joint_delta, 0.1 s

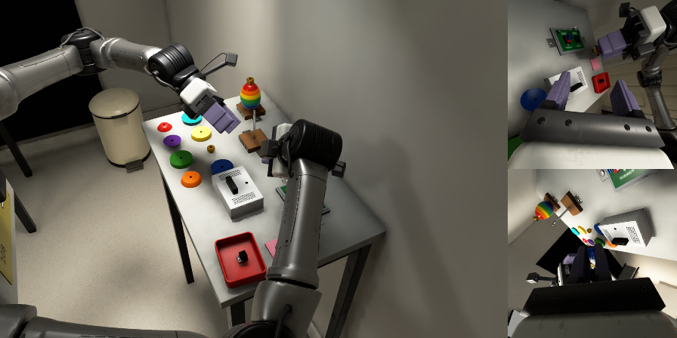R joints 72 26 -59 88 -81 74 -101, 579 -23 143, -2 71 -70, -43 -64 -64, 12. L joints 73 49 -68 118 -101 43 52, 524 82 170, 40 -78 -49, -45 -63 63, 66. Torso joints 324. Base. Camera 298 -545 684, 30 65 -70, 91 -42 -1

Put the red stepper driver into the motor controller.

R534483468456484558451488 L535478478519422595607500 B500500500
